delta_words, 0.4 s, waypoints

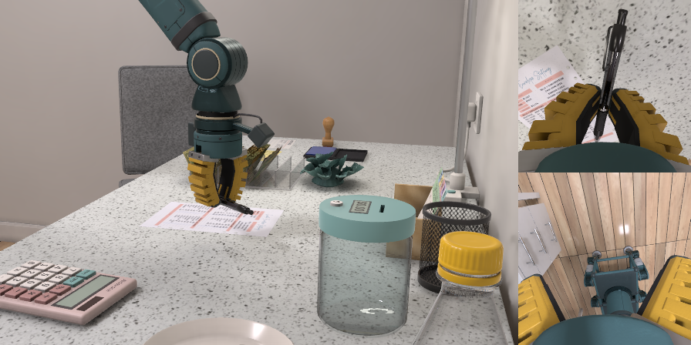R -907 73 683, 0 100 0, -97 0 25, 87. L -58 255 916, 0 100 0, -77 0 -64, 10. Camera 325, 0 23 97, 100 -1 0

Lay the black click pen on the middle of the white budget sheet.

R right 0 L left 14 down 10 away 98 ccw 2 close 2
